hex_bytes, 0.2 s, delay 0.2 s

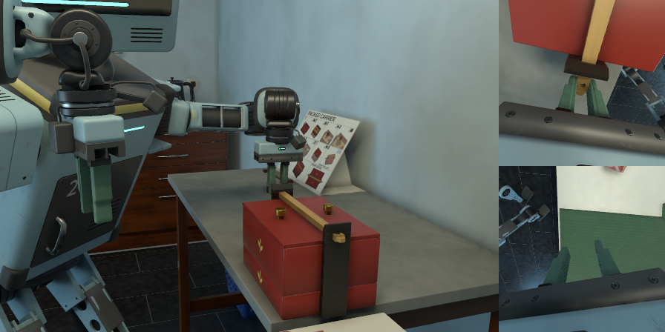R -196 188 582, 1 100 0, 59 -1 -81, 41. L 71 313 1126, -1 100 1, -96 -1 -28, 17. Base. Camera 479, 0 22 98, 100 -1 0

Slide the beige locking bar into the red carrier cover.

800800800800800800A198227FF802800800800FFE800800800
